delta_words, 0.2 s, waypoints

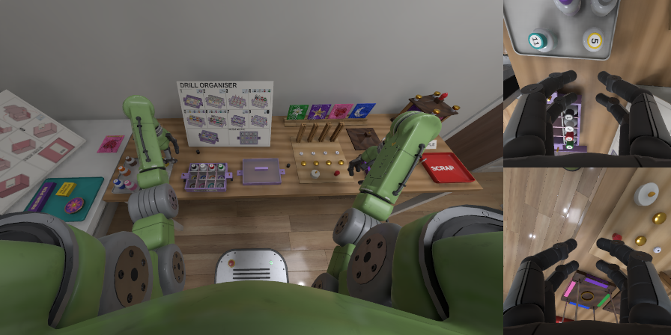R 418 567 313, 0 100 0, -50 0 87, 26, tips 18 -21 146, 18 21 147, -18 21 147, -18 -21 147. L -352 603 432, 1 100 0, -6 0 100, 28, tips 18 22 147, 18 -22 147, -18 -22 147, -18 22 146. Base. Camera 685, 0 85 52, 100 0 0

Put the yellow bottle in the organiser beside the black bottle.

R right 0 open 1t500500501i500501500m500501500r500499500 L left 36 down 4 away 5 cw 2t500501500i500500500m500500500r500500500 B500500500
